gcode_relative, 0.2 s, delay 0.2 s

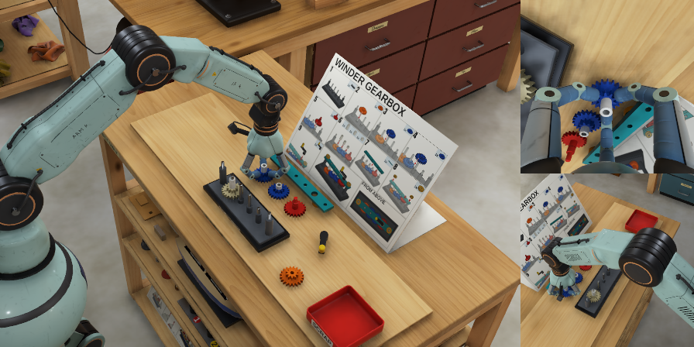R 570 -105 18, -1 0 -100, 99 -14 -1, 25, tips 0 -21 132, 17 10 132, -18 9 132. Base. Camera -289 -1022 1222, 49 53 -69, 75 -66 2

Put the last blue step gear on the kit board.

G91 G1 X0.0 Y0.0 Z2.6 A0.0 B0.0 C0.0 S31.5
M100 (thumb) 0.0 -4.4 -0.7
M100 (index) 4.5 2.0 0.1
M100 (middle) -4.2 2.2 0.2
